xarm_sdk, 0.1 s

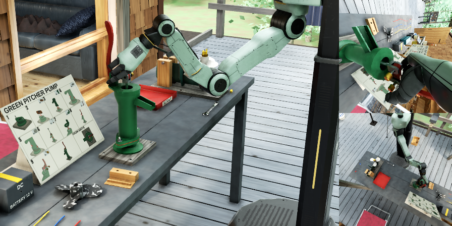R 600 542 1092, 76 -15 -64, -1 97 -23, 50, tips 19 9 149, 19 103 150, 8 53 90, -13 48 80. Base. Camera -402 2272 1761, 38 -84 -38, -91 -41 1
arm.set_servo_cartesian([600.5, 542.4, 1092.0, -159.8, 47.4, -164.5])
arm.set_gripper_position(370)
arm.move_thumb(19.3, 8.7, 148.6)
arm.move_index(19.4, 103.3, 150.2)
arm.move_middle(7.7, 52.6, 89.7)
arm.move_ring(-13.4, 48.4, 79.8)
base.move(0.0, 0.0, 0.0)

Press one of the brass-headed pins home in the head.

arm.set_servo_cartesian([599.9, 542.8, 1092.3, -159.9, 47.5, -164.5])
arm.set_gripper_position(354)
arm.move_thumb(19.2, 11.7, 148.6)
arm.move_index(19.4, 102.3, 150.2)
arm.move_middle(8.2, 52.8, 89.7)
arm.move_ring(-13.4, 48.4, 79.9)
